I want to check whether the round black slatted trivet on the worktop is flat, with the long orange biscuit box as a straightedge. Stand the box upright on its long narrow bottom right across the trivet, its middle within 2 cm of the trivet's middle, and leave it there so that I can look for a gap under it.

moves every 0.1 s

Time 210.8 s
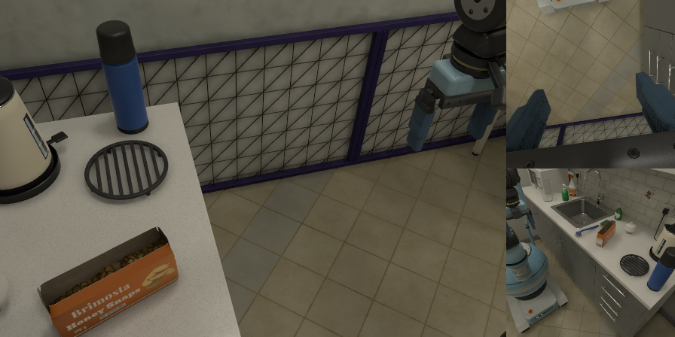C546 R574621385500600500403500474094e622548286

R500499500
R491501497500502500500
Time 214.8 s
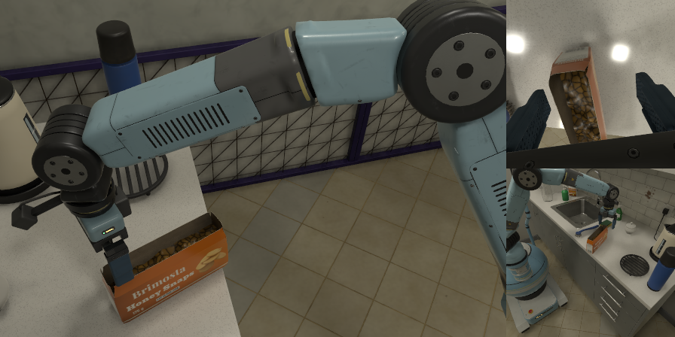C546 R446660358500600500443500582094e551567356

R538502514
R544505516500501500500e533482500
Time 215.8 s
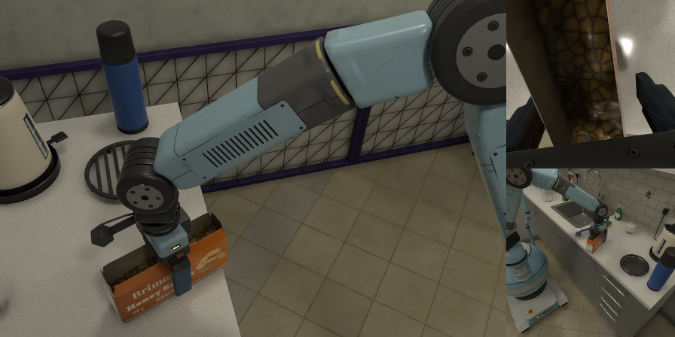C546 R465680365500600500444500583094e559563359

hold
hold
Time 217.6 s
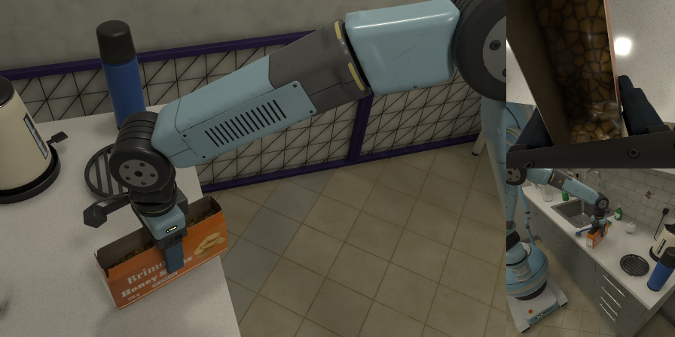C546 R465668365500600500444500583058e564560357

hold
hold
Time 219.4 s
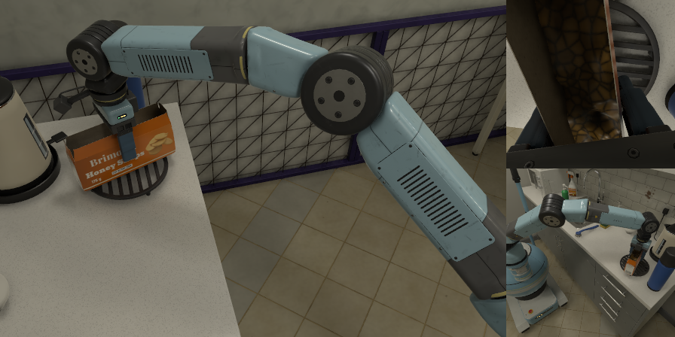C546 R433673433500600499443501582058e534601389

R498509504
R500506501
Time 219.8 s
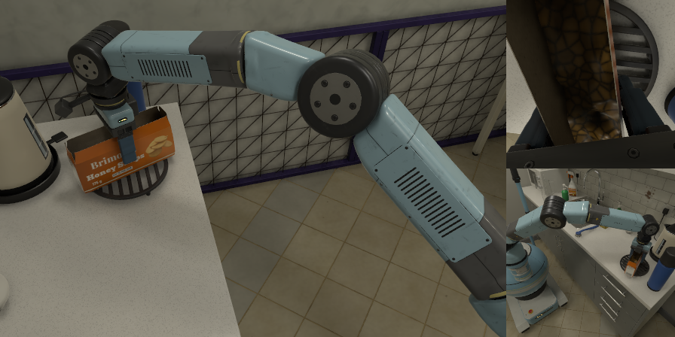C546 R433675434500600500443500583058e533603389

R500500499500500500536
hold
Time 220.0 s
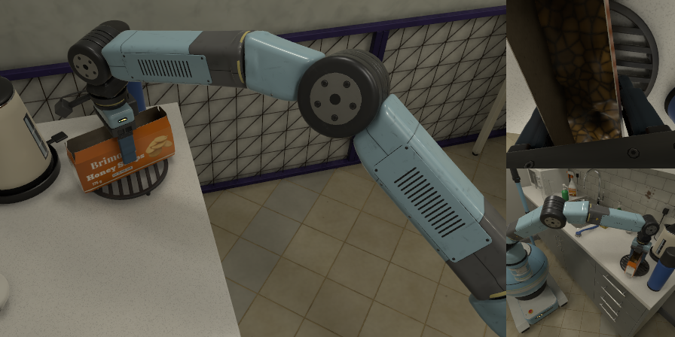C546 R433675434500600500443500582061e533603389

hold
hold
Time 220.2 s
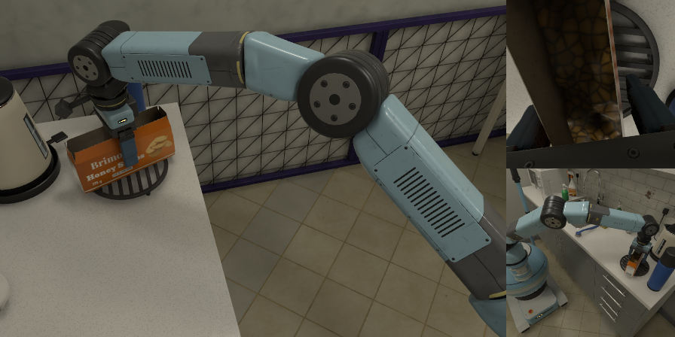C546 R433676434500600500443500582079e533603389

hold
hold
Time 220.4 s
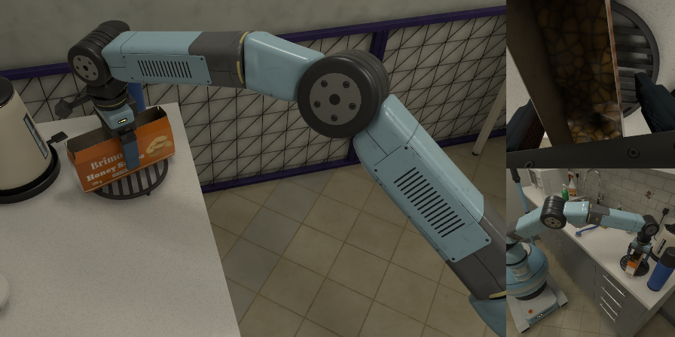C546 R433675434500600500443500582094e533603389

hold
hold
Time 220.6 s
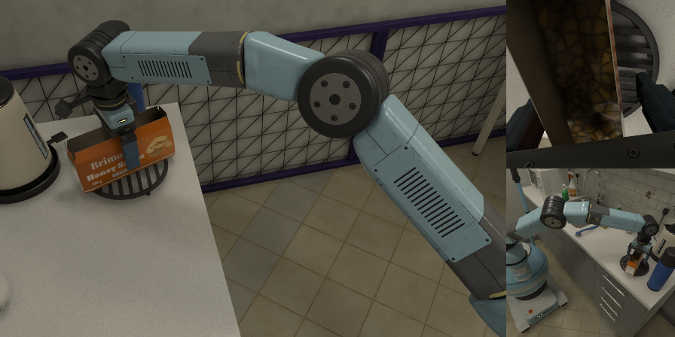C546 R433675434500600500443500582094e533603389

R501492499
R501480499
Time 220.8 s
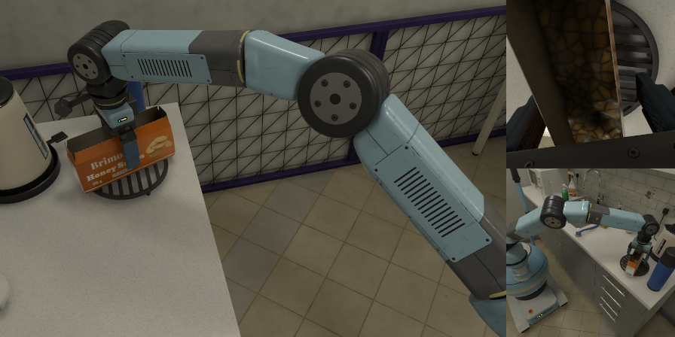C546 R433674434500600500443500583094e534602389

R500466499
R500456499
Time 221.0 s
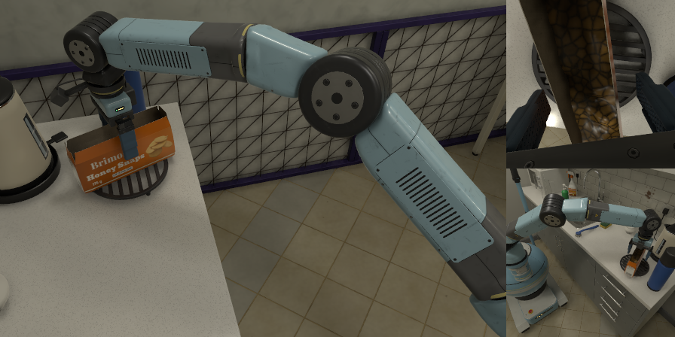C546 R433666434500600500444500583094e534601388

R502450499e501494495
R505448497e503491495
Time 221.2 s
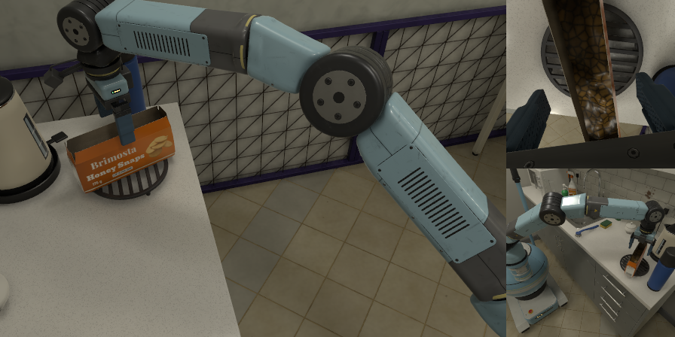C546 R434656434500600500443500582094e534600387

R514455492e513479493
R525465483e528463491
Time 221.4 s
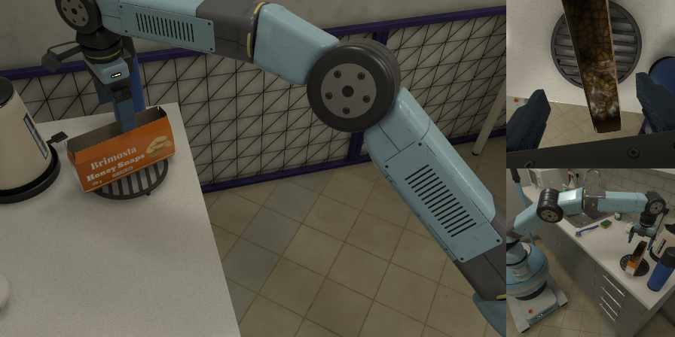C546 R437647432500600500443500582094e536596385

R532478480e536459491
R528488481
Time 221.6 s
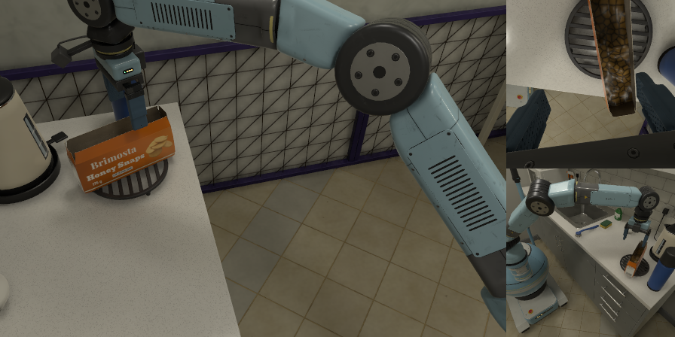C546 R444643427500600500443500582094e543587383

R519496488
R508498494
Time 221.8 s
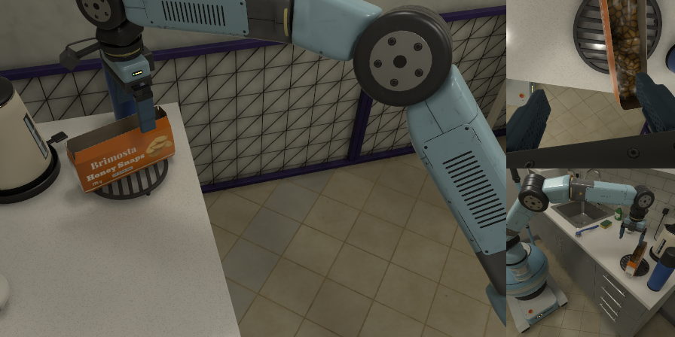C546 R447643425500600500444500583094e548582381

hold
hold
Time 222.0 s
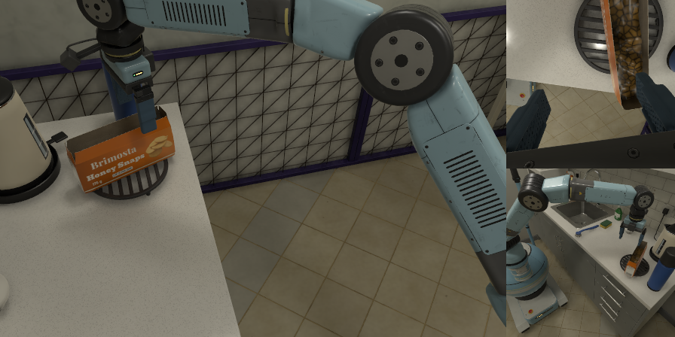C546 R447643425500600500444500583094e549582381

hold
hold
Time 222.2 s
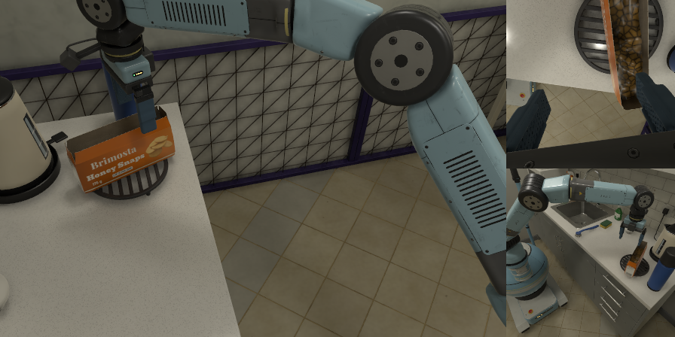C546 R447643425500600500444500583094e548582381

hold
hold
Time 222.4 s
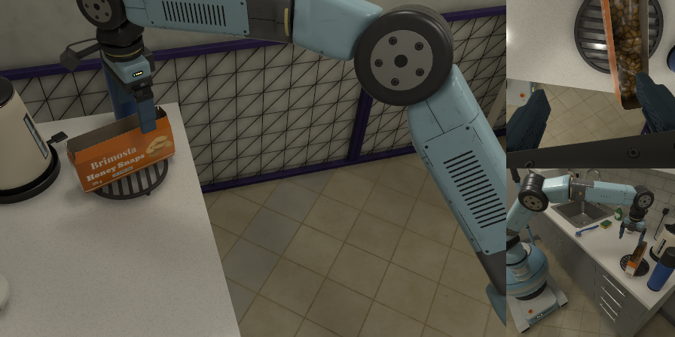C546 R447643425500600500444500583094e548582381

hold
hold
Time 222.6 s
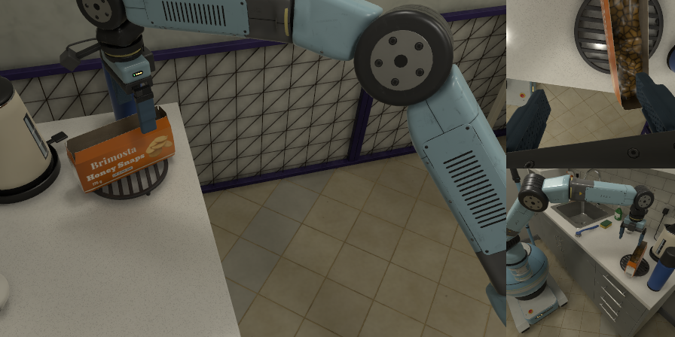C546 R447643425500600500443500583094e548582381

hold
hold
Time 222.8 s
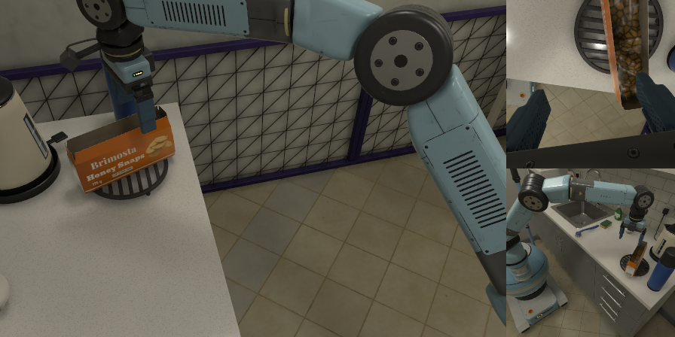C546 R447643425500600500443500583094e548582381

hold
hold
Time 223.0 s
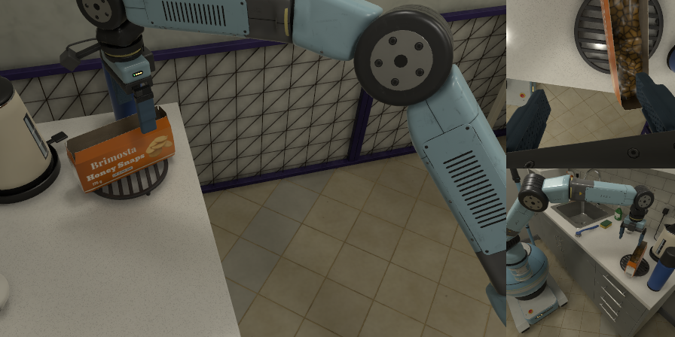C546 R447643425500600500443500583094e548582381

hold
hold
